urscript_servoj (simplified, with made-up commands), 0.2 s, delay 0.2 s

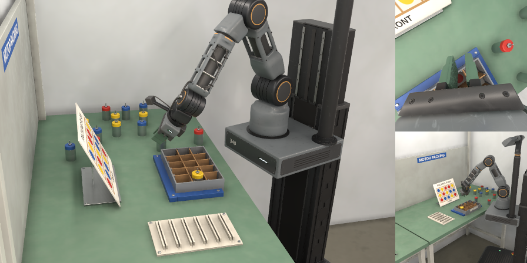R joints -7 22 124 -67 41 99, 481 -66 127, 28 -58 -77, -65 -70 29, 17. Torso joints 487. Base. Camera 1177 1202 770, -51 -76 -40, -84 54 3
servoj([-0.1153, 0.3825, 2.1565, -1.1678, 0.7183, 1.7263])
rq_move(208)
set_torso([0.487])
set_base([0.000, 0.000, 0.0000])

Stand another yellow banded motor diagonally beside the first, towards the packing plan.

servoj([0.1636, 0.4708, 1.9485, -0.8827, 0.6746, 1.2047])
set_base([0.000, 0.000, -0.0002])
